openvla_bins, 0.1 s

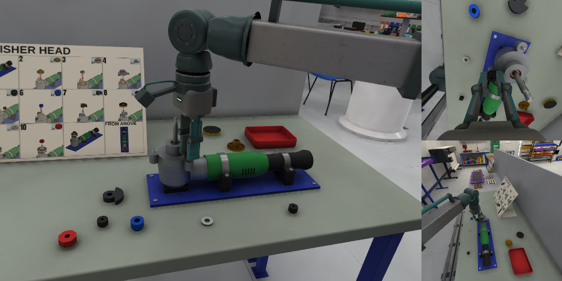R -43 18 597, -7 90 44, -53 -40 74, 18. Base. Camera 403, 7 -90 -44

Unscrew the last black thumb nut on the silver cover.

128 128 128 130 90 110 38 128 128 128
